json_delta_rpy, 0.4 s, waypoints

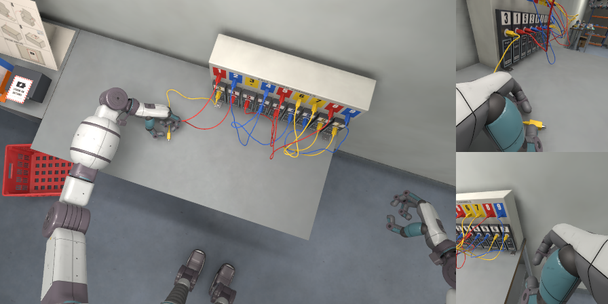R 651 -403 263, -9 59 -80, 100 5 -7, 13, tips 24 35 133, 26 82 135, 9 55 93. L 607 404 16, -38 -46 -80, -77 64 1, 13, tips 24 -35 133, 26 -82 135, 9 -54 93. Base. Camera 463 57 1286, 14 7 -99, 43 -90 -1

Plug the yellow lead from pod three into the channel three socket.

{"right": {"position": {"x": 0.2, "y": 0.1, "z": 0.1}, "thumb": {"thumb_x": 0.1, "thumb_y": 0.1, "thumb_z": 0.0}, "index": {"index_x": -0.4, "index_y": 0.7, "index_z": -0.2}, "middle": {"middle_x": -0.8, "middle_y": -0.3, "middle_z": -0.1}}, "left": {"position": {"x": -5.8, "y": -8.0, "z": -18.5}, "rotation": {"roll": -0.1, "pitch": 0.0, "yaw": 0.0}, "thumb": {"thumb_x": 0.2, "thumb_y": 0.8, "thumb_z": -0.5}, "index": {"index_x": -0.3, "index_y": -0.3, "index_z": -0.1}, "middle": {"middle_x": 0.0, "middle_y": 0.2, "middle_z": -0.4}}}
